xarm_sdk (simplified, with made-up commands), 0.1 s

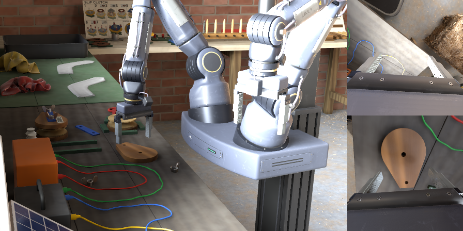R 315 -219 62, 0 0 -100, 98 21 0, 110. L 260 401 286, 0 0 -100, -39 92 0, 110. Base. Camera 1042 1470 695, -44 -85 -29, -89 45 3
right.set_servo_cartesian([314.6, -218.7, 61.6, -179.9, -0.1, 102.3])
right.set_gripper_position(850)
left.set_servo_cartesian([259.6, 401.0, 286.3, -179.9, -0.1, -157.1])
left.set_gripper_position(850)
base.move(0.0, 0.0, 0.0)

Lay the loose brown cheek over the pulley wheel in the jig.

right.set_servo_cartesian([314.2, -218.6, 51.7, -179.9, -0.1, 102.3])
left.set_servo_cartesian([259.3, 401.0, 286.4, -179.9, -0.1, -157.1])
